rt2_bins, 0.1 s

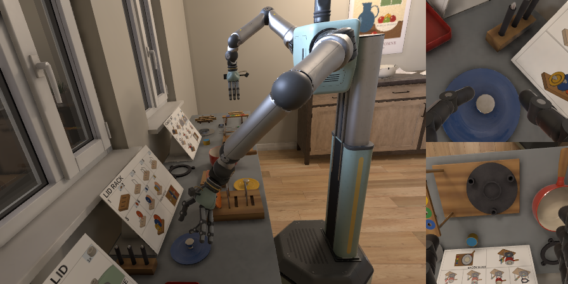R 439 -370 376, 0 0 -100, 0 100 0, 126, tips 0 -75 145, 23 74 147, 0 74 147, -23 74 147. L 621 482 114, 60 36 -71, 66 -73 19, 48, tips 0 34 145, 23 -102 129, 0 -32 146, -23 -102 129. Base. Camera 413 1145 686, 12 -92 -37, -99 -8 -11

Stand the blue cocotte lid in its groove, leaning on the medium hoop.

0 128 128 128 128 128 128 0 128 128 128 128 128 128 128 128 128 128 128 128 129 129 120 138 132 119 158 128 128 128 128 128 128 128 128 128 128 128 128 128 128 128
